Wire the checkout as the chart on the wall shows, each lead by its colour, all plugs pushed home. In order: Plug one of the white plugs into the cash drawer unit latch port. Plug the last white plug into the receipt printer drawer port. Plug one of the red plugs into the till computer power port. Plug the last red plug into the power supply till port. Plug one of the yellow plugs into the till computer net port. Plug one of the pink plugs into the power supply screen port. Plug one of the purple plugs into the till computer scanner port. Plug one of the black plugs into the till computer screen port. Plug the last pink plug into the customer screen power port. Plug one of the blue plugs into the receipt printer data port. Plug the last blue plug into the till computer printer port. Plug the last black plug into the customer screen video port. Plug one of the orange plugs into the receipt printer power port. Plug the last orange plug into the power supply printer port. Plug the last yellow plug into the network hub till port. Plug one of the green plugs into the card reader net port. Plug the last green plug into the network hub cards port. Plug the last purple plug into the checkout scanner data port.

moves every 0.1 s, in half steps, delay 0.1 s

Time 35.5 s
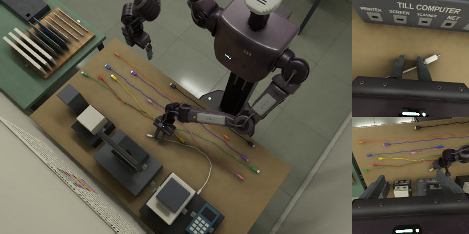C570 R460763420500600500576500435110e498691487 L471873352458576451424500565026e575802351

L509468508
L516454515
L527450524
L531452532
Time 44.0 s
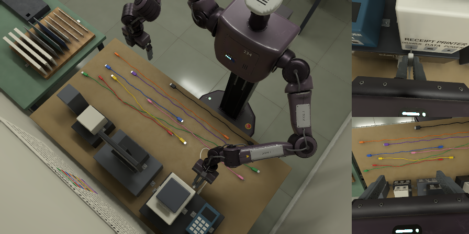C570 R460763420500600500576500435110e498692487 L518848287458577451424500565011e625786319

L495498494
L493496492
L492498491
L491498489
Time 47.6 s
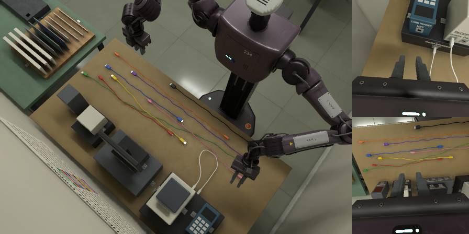C570 R460763419500600500576499435024e498692487 L564826285466576445414499551023e663764327

L585482484500488500500
L555488489500492500500
L526494496
L508500501
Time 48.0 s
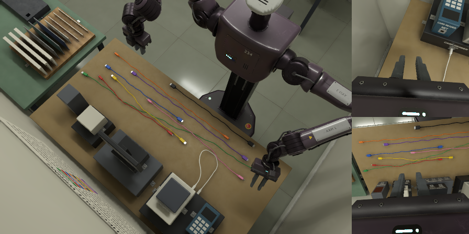C570 R460763420500600500576499435024e497692487 L583822281471576442410499544023e675748337

L501500502
hold
hold
hold
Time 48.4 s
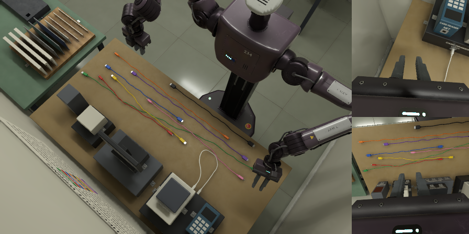C570 R460763419500600500576500435024e497692487 L584822281471576442410499543023e675747337

R501498504 L500498503
R502498506
L500498503
hold
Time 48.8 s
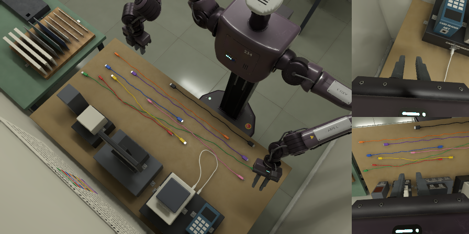C570 R460763420500600500576500435024e498692487 L584822281471576442410499543023e675747337

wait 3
R498500504500498500500
R495500507500496500500
R492502509497492500500
R491502511494490500500
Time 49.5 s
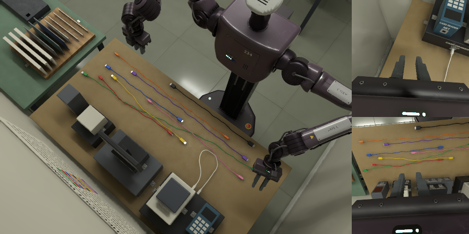C570 R460763420500600500577500436024e498692487 L584822281471576442410499543023e675747337

R489504515494486500500
R486506518494482500500
R483508517493480501500
R480510520491478502500
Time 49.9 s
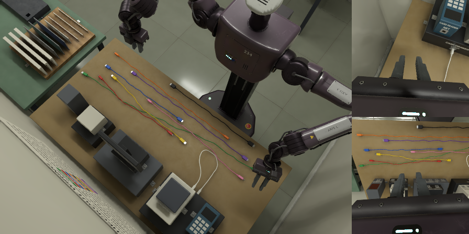C570 R457764423501600496583497445024e497694491 L584822281471576442410499543023e675747337

R482512521491474502500
R480516523490470501500
R479520521489468502500e488528529
R479522521487466503500e488534532
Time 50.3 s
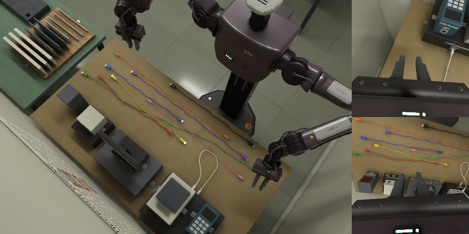C570 R452767427502599489593494463024e497698496 L584822281471576442410499543023e675747337

R479526521487462506500e489534530
R480530520487458506500e489534530
R483534517485456508500e487536527
R485538513484454509500e487540527
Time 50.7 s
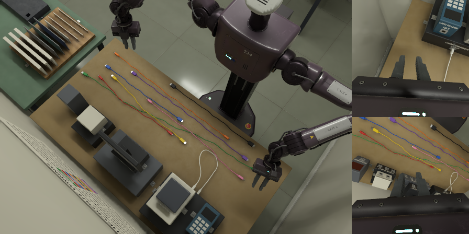C570 R447773431504598479600495492024e494706504 L583822281471576442410499544023e675747337

R488544508484450509500e484544524
R490546504484448512500e482548521
R493548498482446513500e482550521
R496552493481444514500e480552517
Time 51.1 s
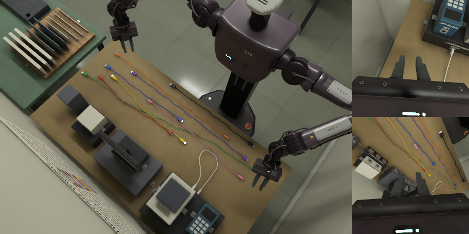C570 R444783432507595469595503530024e491716510 L583822281471576442410499543023e675747337

R498556486479442516500e478556514
R501556477478442517500e475556508
R505556472477440520500e474556504
R509558465476440521500e473558500 L501500502
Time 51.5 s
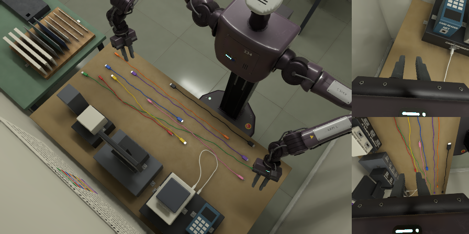C570 R443795429513590458572521566024e487727513 L583822281471576442410499544023e675747337

R513558460474438522500e472560495
R516556454473438524500e471556488
R520556450473438524500e469554482
R525554446471440525500e469554477
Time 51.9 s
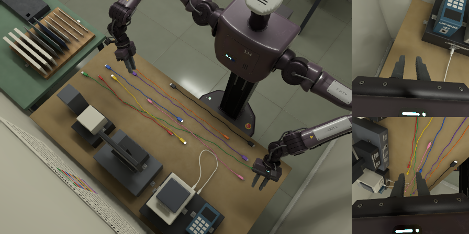C570 R445808419521583449529545585024e481740512 L583822281471576442410499543023e675747337

R528552444470440526500e469550474
R529550442470440529500e469544468
R535550443471440531500
R536546441471442531500
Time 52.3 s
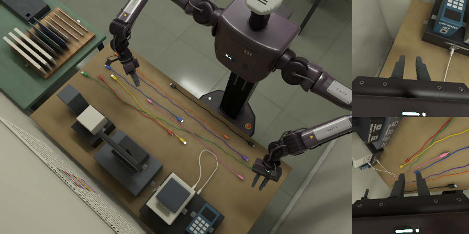C570 R451821407531576443480564574024e474751506 L583822281471576442410499543023e675747337

R536544444472444532500e470534460
R539540447472444532500e473524457
R539536450472444532500e472522453
R539536453474446531500e476522452
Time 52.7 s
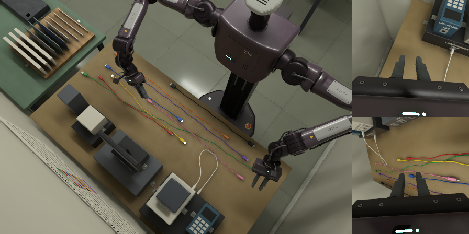C570 R459831394540572443437567540024e468758497 L583822281471576442410499543023e675747337

R537534457474448531500e476518452
R535532461477450531500e480512453
R533528465477454531500e484510458
R530528471477454528500e486506457
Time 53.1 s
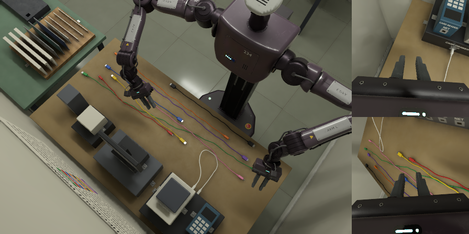C570 R467839384546571447415553497024e463762487 L583822281471576442410499543023e675748337

R527528473478456527500e486506457
R524522476481460527500e486504457
R521520482484462524500e488498460
R518518484484466522500e490496464
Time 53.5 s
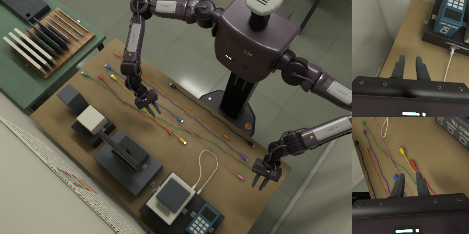C570 R473845377548573451413531461024e461763479 L583822281471576442410499543023e675747337

R515516487486470520500e493498471
R512514489487472519500e495498473
R509514492489474515500e495498470
R509510492492478512500e497500476
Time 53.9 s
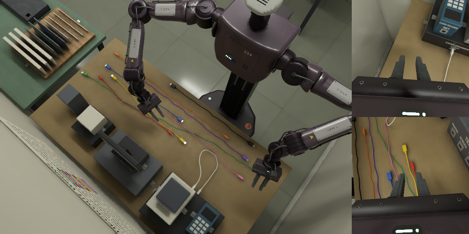C570 R477849374548575455423512438024e459762472 L583822281471576442410499543023e675747337

R509508495494484511500e497498481
R506506498494488508500e497494484
R502502499495490507500
hold
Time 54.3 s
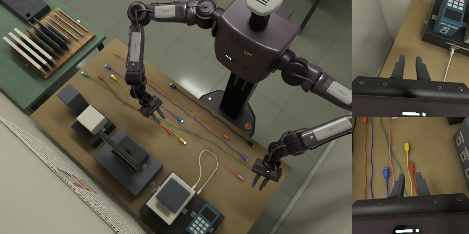C570 R478851372548576457432502427024e458761468 L583822281471576442410499543023e675747337

R501498502
R501498502
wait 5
R500498500
hold
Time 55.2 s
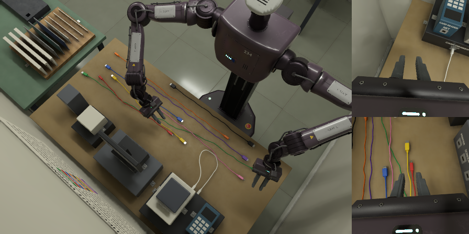C570 R478852372548577457433500426024e458761468 L583822281471576442410499543023e675747337

hold
R500500503
R501500502
R507512496
R515526487
R521542479500498500500
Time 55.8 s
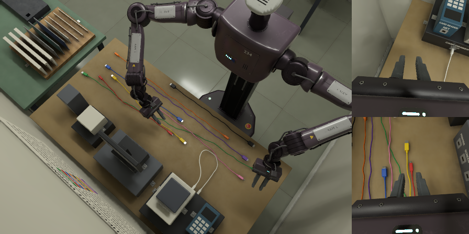C570 R479853371548577457433500425024e458761467 L583822281471576442410499543023e675747337

R527550473
R530554471498500501500
R529552472
R520540480
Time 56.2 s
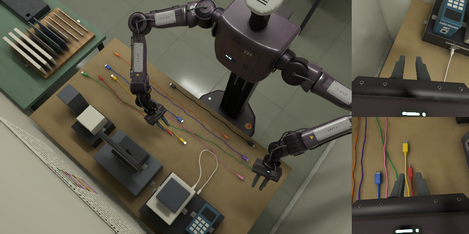C570 R484863365548577458434500425024e459767458 L583822281471576442410499543023e675747337

R514526488
R507520496
R503520500
R500518503
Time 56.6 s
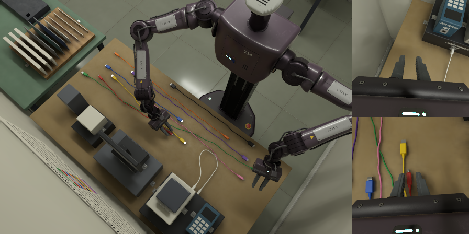C570 R488871361548577457434500425024e460772453 L583822281471576442410499543023e675747337

R500510503
R501504502
R501502502500500500476
hold
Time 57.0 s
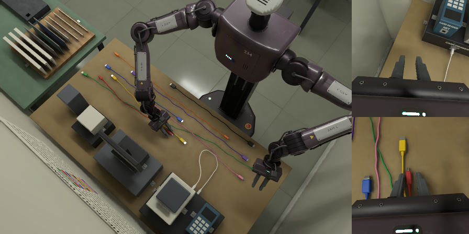C570 R488873361548577457434500425024e461773452 L583822281471576442410499543023e675747337

hold
hold
R498502501
hold
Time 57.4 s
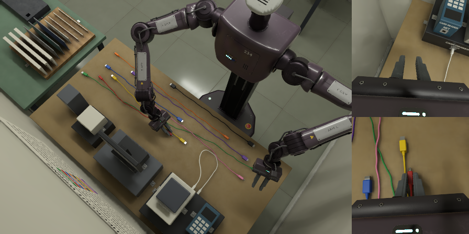C570 R488873361548577458434500425011e461773452 L584822281471576442410499543023e675747337

hold
R498502501498500501500
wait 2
R483476493500514500500
R470450487500528500500
R458446492498540501500
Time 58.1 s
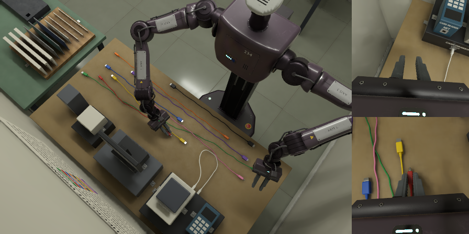C570 R485870360545576454429500430011e461773453 L583823281471576442410499543023e675747337

R449458502500550500500
R445472513500556500500
R445482516498556501500
R445490519500556500500
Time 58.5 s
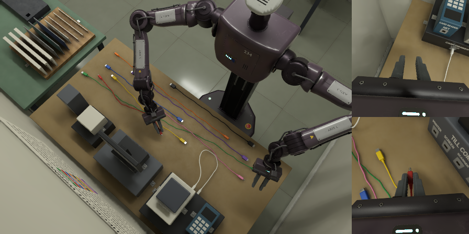C570 R474862360524577441407500462011e460770466 L583822281471576442410499543023e675747337

R445494519500556500500
R448496522500554500500
R447494525500554500500
R445494525498556501500
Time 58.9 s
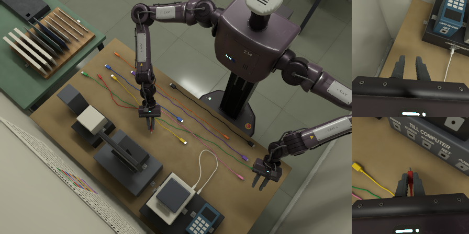C570 R462861364497577436400500504011e461770475 L583822281471576442410499543023e675747337

R445494525498556501500
R445496525501556502500e499500496
R443504520501554502500
R437522504500548500500
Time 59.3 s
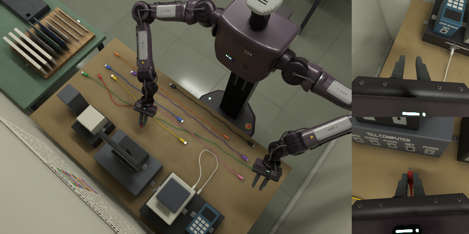C570 R449860369470577443411500546011e462770477 L583822281471576442410499543023e675747337

R435540490500540500500
R450540480500522500500
R472532480
R488516489
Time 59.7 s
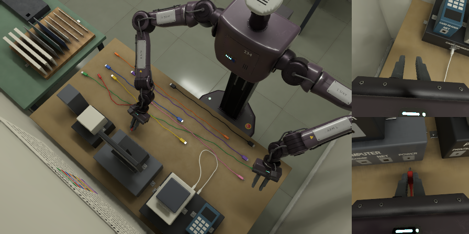C570 R437868366458577452424500566011e462776469 L583823281471576442410499543023e675747337

hold
R503498503
hold
hold
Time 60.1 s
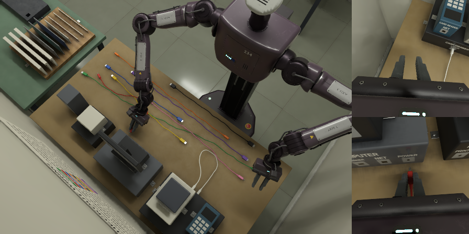C570 R436869365458577452424500565011e462777467 L583822281471576442410499543023e675747337

R497496497
R495494494
R495492494
R498492494
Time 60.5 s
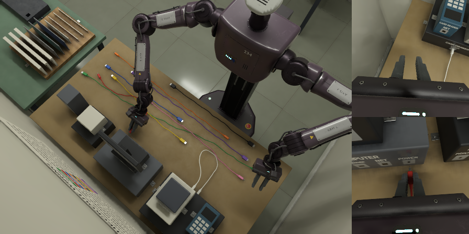C570 R435869364458577452424500565011e462777466 L583822281471576442410499543023e675747337

R496494493
R495498494
R495498494
R492498494
